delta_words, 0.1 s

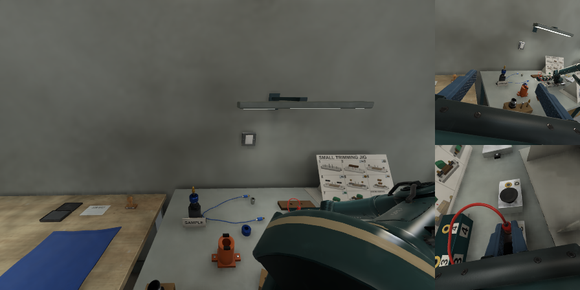R 579 543 466, 75 64 13, 17 1 -99, 15. L -344 193 44, 39 7 92, 92 3 -39, 110. Base. Head -51 18. Camera 593, 0 32 95, 100 0 0

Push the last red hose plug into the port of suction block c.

R up 1 tipaway 0 open 14 L down 1 tipaway 0 B500500500
